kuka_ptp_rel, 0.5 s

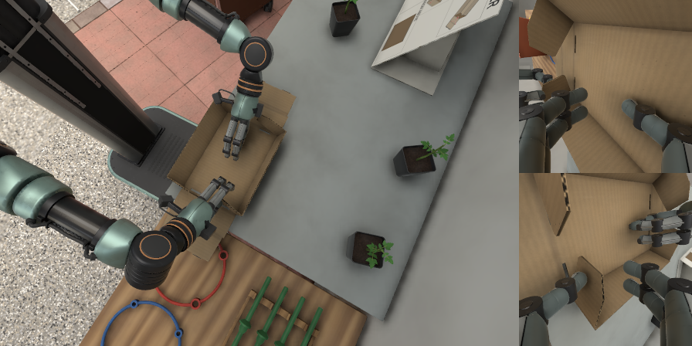R joints 13 2 70 44 -82 -92, 493 -94 68, 5 67 -74, 6 74 67, 41, tips 0 -30 145, 12 28 147, -12 28 147. L joints 6 -4 68 48 -72 -96, 458 30 36, 12 -75 -65, -9 64 -76, 38, tips 0 27 145, 12 -28 146, -12 -28 147. Torso joints 845. Base. Camera 623 -141 684, -12 22 -97, 88 47 -1

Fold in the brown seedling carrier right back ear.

R: PTP_REL {A1 3.88, A2 -4.93, A3 -7.29, A4 -4.43, A5 7.67, A6 3.34}
R: GRIP(40.0)
L: PTP_REL {A1 -0.03, A2 -0.02, A3 0.06, A4 -0.03, A5 -0.01, A6 0.02}
L: GRIP(62.4)
